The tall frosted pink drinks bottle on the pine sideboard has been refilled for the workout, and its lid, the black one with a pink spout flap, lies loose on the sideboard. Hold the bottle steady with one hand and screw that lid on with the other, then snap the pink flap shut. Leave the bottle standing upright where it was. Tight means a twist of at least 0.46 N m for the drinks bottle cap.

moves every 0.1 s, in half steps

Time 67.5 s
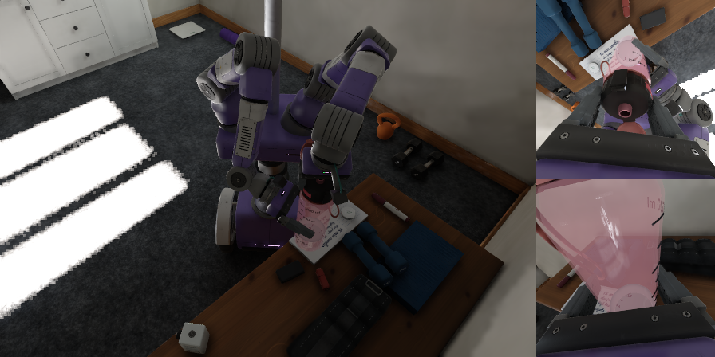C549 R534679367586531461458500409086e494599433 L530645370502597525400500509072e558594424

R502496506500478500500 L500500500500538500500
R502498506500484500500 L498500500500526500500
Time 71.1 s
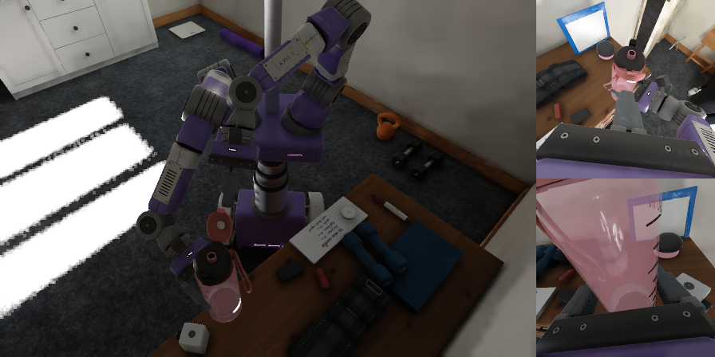C549 R475684320572531438435500424085e463622411 L479639349484567428402499520000e544581439

R490516491e500520492 L488520457498500500500
L491500447
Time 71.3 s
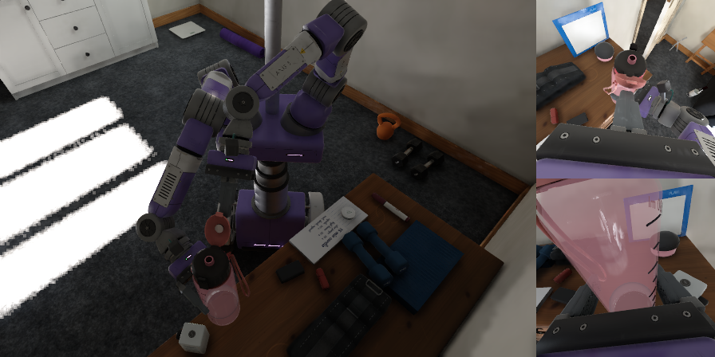C549 R474685319571531437434499425085e463624410 L477641344485567427402500520000e542584436

R500500500500500500500 L491484441
L489476439
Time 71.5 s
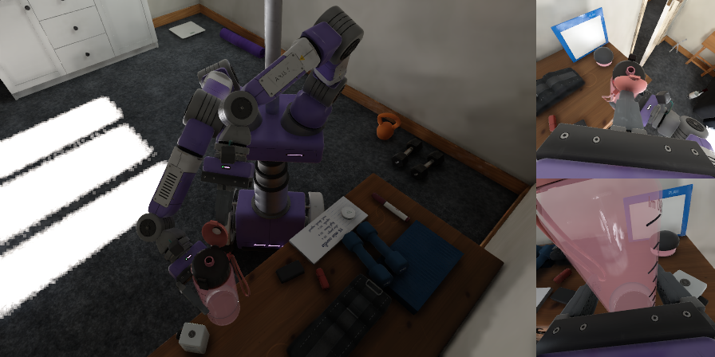C549 R474685319571531437434500425085e463624410 L476638337485567427402500520000e540587432

L487476437
L487478435
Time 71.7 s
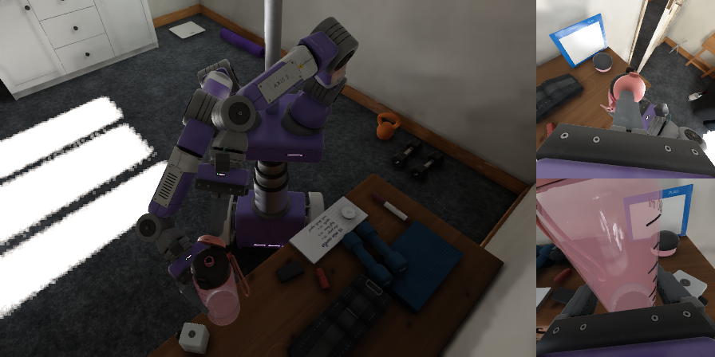C549 R474685319571531437434500425085e463624410 L475636330485567427402500520000e537591427

L487488437
L487500443
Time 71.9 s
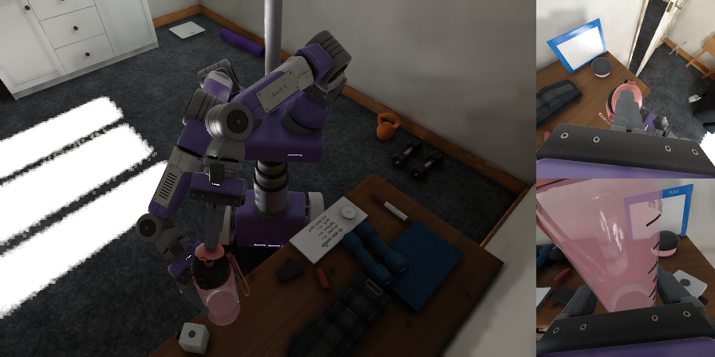C549 R474685319571531437434500425085e463624410 L473635323485567428402500520000e533596423

L491510451
L492518462
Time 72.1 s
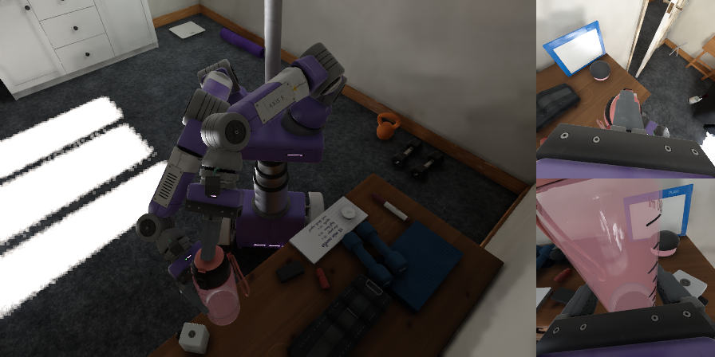C549 R474685319571531437434500425085e463624410 L472637318485567428402500520000e530601419

L495520476
L499520488
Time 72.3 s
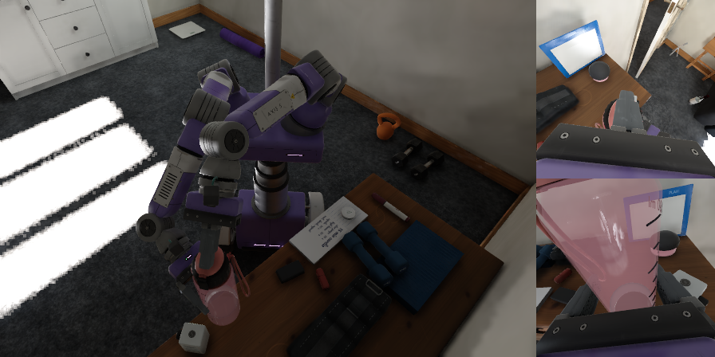C549 R474685319571531437434500425085e463624410 L472639316485567427402500520000e528604417

L500518496
L500518500
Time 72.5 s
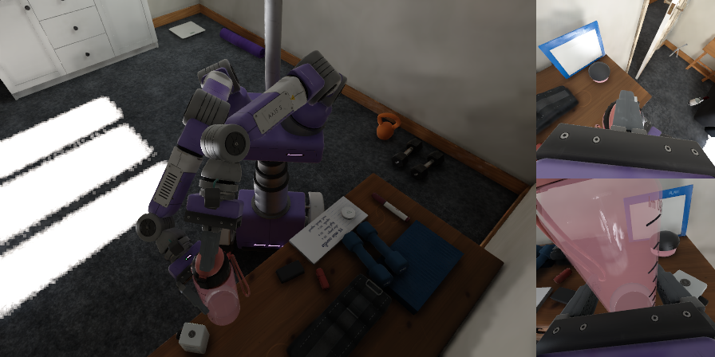C549 R474685320571531437434499425085e463624410 L472640316484566427402499520000e528605417

L498518502
L498518502
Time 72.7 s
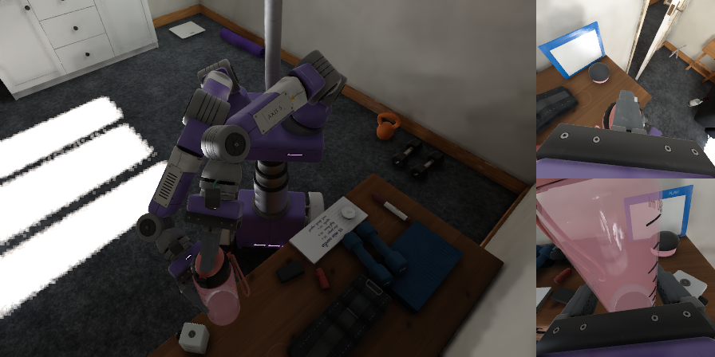C549 R474685320571531437434499425085e463624410 L472640316484566426402499520000e528604417

hold
hold
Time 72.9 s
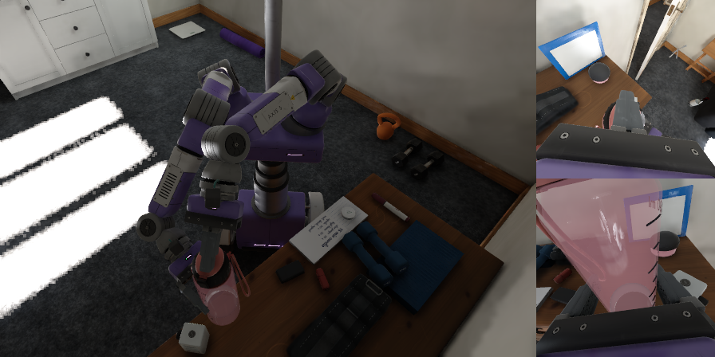C549 R474685320571531437434499425085e463624410 L472640315484565426402499520000e528604417

hold
hold
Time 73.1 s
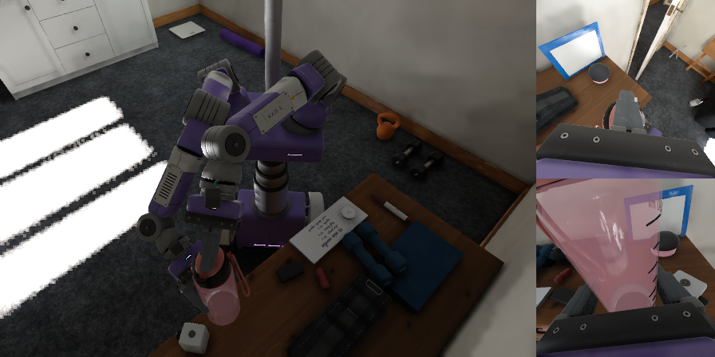C549 R474685320571531437434499425085e463624410 L472640315484565426402499520000e528604417

L498520502
L498524502
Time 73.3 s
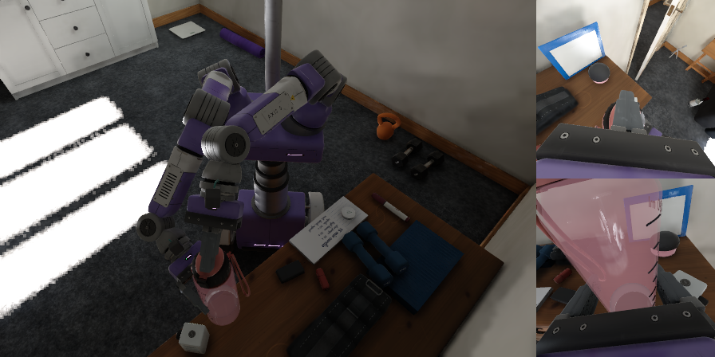C549 R474685320571531437434499425085e463624410 L472640315484565426402499520000e528604417

L498528504
L498526504
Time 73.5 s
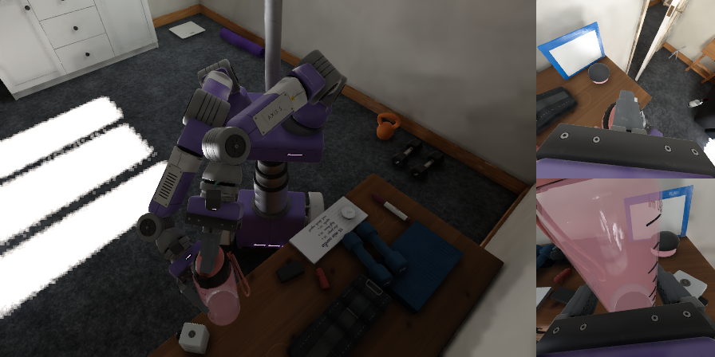C549 R475685320571531437434499425085e463624410 L472641315484565425402499520000e528604417

hold
hold
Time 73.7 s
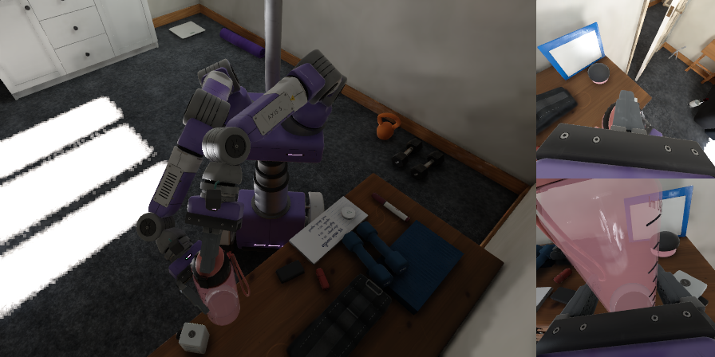C549 R474685320571531437434499425085e463624410 L472641315484565425402499520000e528604417

hold
R500502498502500500510 L499510510
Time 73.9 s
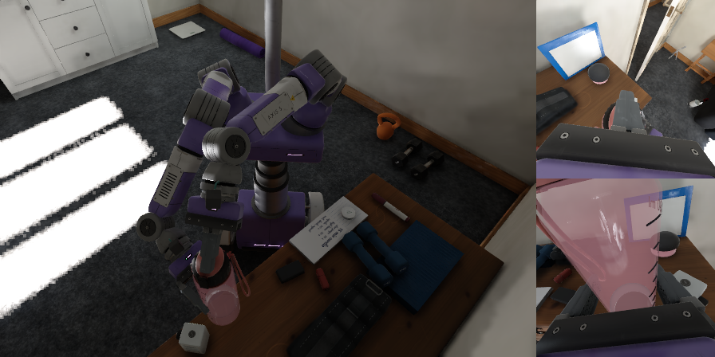C549 R474685320571531437434499425085e463624410 L472641315484565425402499520000e528604417

L501492518506500498540
L503470528504500498540
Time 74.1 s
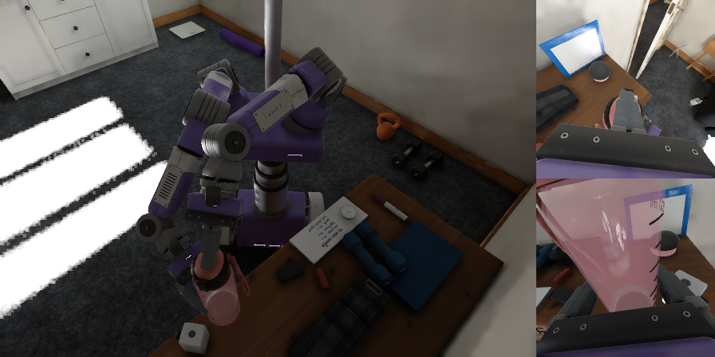C549 R474685319571531437434500425094e463624410 L472639318485566427402500520000e529603418

L506452538502500500540
R500500502 L509452549502500500540
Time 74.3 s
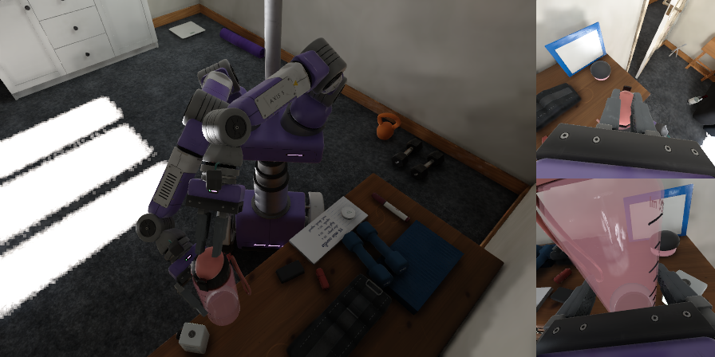C549 R475685319571531437434500425094e463624410 L473633322485567427402499520028e531599421

R496500504 L511460555500500500540
R481500515 L513468559500500500540
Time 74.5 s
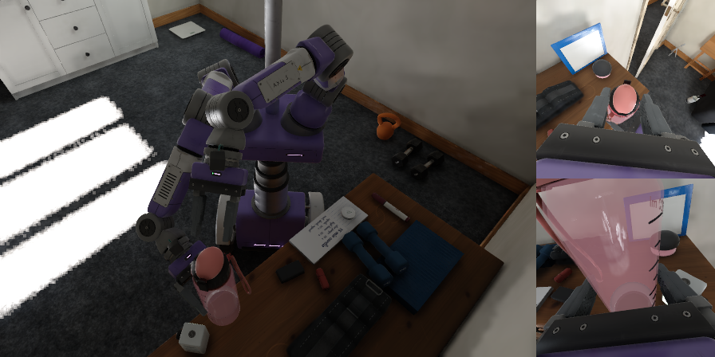C549 R474685320571531437434500425094e463624410 L475629328485566427402499520056e534594425

R464498532 L513474561500500500540
R448496545 L513478561500500500530
